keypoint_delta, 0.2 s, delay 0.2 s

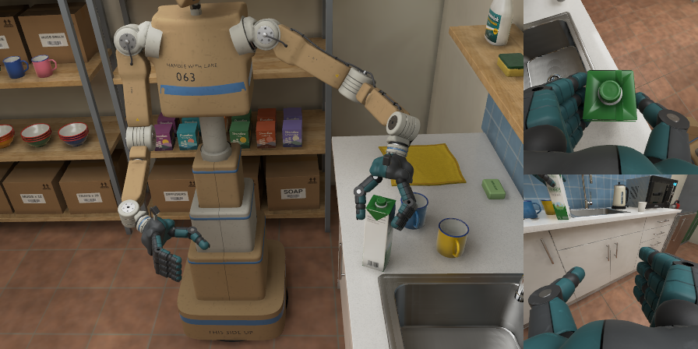R -308 1121 1167, 78 21 -59, -60 -1 -80, 99, tips 0 -64 180, 43 61 184, 14 61 184, -14 61 184, -43 61 184. L 272 950 1109, -31 73 -61, -89 0 46, 80, tips 0 55 180, 43 -51 183, 14 -51 183, -14 -51 183, -43 -51 183. Camera 2034, -4 58 82, 100 7 0

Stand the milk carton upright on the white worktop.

R500500500502501504497501497t500499500i500501500m500501500r500501500l500501500 L505489510486499507516499492t500510500i500490500m500490500r500490500l500490500
